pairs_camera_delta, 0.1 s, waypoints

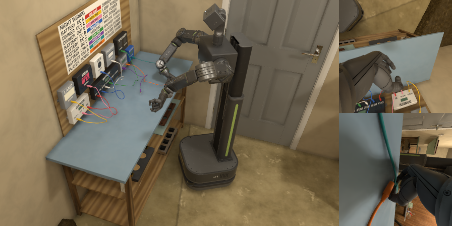R 22 -201 2372, 1 99 -11, 100 0 7, 5, tips 15 26 90, 15 52 92, 5 36 57, -8 34 52, -17 33 47. L -122 -34 1804, -95 29 -10, -15 -73 -67, 12, tips 14 -22 91, 14 -57 91, 5 -36 62, -8 -34 56, -18 -33 50. Base. Camera 2120, 3 -77 -64

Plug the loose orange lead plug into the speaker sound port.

R: position x=+0 y=+0 z=+0 grip=-4 thumb thumb_x=+1 thumb_y=+12 thumb_z=-6 index index_x=+3 index_y=-13 index_z=-7 middle middle_x=+0 middle_y=+0 middle_z=-2 ring ring_x=+0 ring_y=+0 ring_z=-2 little little_x=+0 little_y=+0 little_z=-2 | L: position x=+0 y=+0 z=+0 rotation rx=+0.0 ry=-0.2 rz=+0.2 grip=-1 thumb thumb_x=+0 thumb_y=-1 thumb_z=+0 index index_x=+0 index_y=+0 index_z=+0 middle middle_x=+0 middle_y=+0 middle_z=+0 ring ring_x=+0 ring_y=+0 ring_z=+0 little little_x=+1 little_y=+0 little_z=+0 | base forward=+0 left=+0 turn_left=+0.0
